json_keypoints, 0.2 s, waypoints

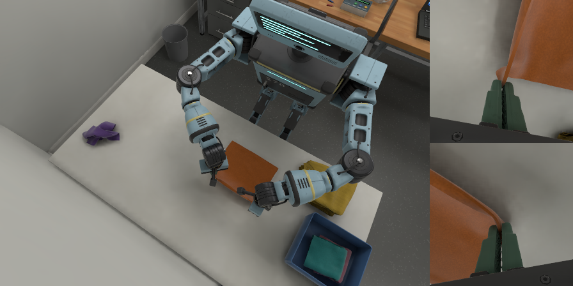R 588 -86 863, 0 0 -100, 68 -73 0, 4. L 614 143 863, -1 0 -100, -100 2 1, 2. Base. Camera 868 85 1898, -35 -21 -91, -53 85 1
{"right": {"points": [587.5, -85.9, 982.7, 579.5, -77.3, 862.7, 596.1, -95.0, 862.7]}, "left": {"points": [615.1, 142.2, 982.6, 603.3, 142.8, 862.7, 625.7, 142.2, 862.6]}, "base": [0.0, 0.0, 0.000]}

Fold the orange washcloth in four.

{"right": {"points": [580.2, -86.2, 988.7, 571.6, -77.2, 868.7, 589.5, -95.5, 868.8]}, "left": {"points": [606.0, 142.4, 992.6, 595.1, 143.0, 872.7, 615.5, 142.5, 872.6]}, "base": [0.1, 0.0, 0.000]}
